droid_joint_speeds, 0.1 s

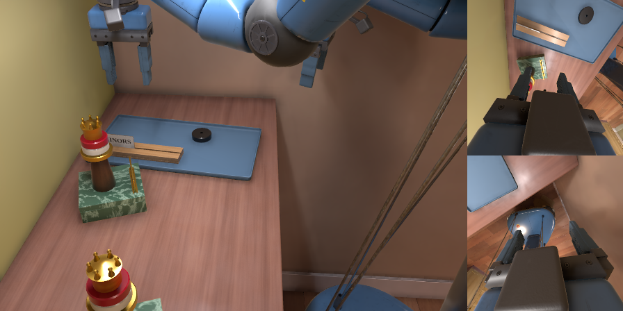R joints 3 -20 127 0 -102 -2, 324 -225 147, 9 0 -100, 0 -100 0, 94. L joints -14 31 77 0 -109 -56, 596 83 220, 0 0 -100, -94 -34 0, 54. Torso joints 823. Camera 152 677 561, 30 -75 -58, -93 -38 1

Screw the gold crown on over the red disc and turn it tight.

[0.00, -0.01, 0.01, 0.00, 0.00, 0.00, 0.00, -0.04, -0.02, 0.02, 0.00, 0.00, 0.04, 0.42, 0.000]
